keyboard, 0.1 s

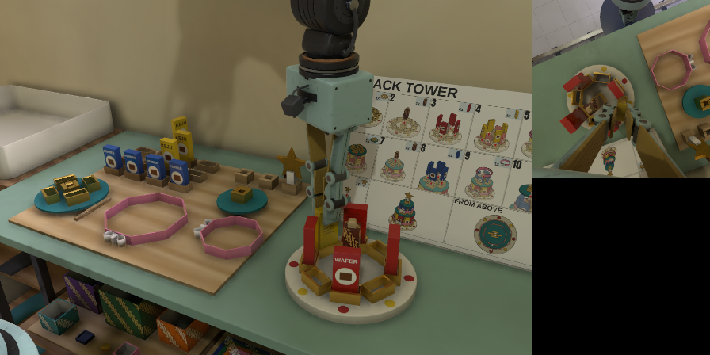R 87 441 749, 0 100 1, -51 0 86, 17. Camera 551, -2 45 89, 100 4 0

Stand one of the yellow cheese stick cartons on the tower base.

> f1 w1 x4
